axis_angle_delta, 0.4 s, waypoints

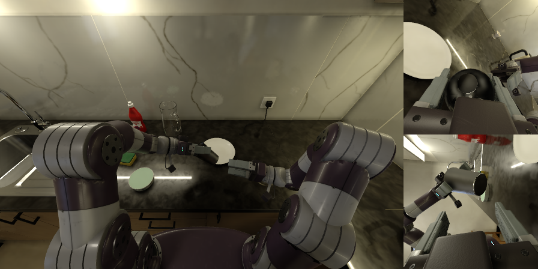R 335 -121 998, 29 95 -9, 23 -16 -96, 84. L 409 -8 1027, 22 -90 -37, -70 -41 59, 71. Base. Head 0 43. Camera 24 0 1473, 73 0 -68, 0 -100 0

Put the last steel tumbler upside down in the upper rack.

right position: -0.2 -0.8 -1.3; rotation: 0.43 0.89 -0.14 31.7; gripper: 8.3
left position: -0.7 0.4 -0.6; rotation: -0.75 -0.64 -0.17 5.5; gripper: 6.1
base: 0.0 0.0 0.0
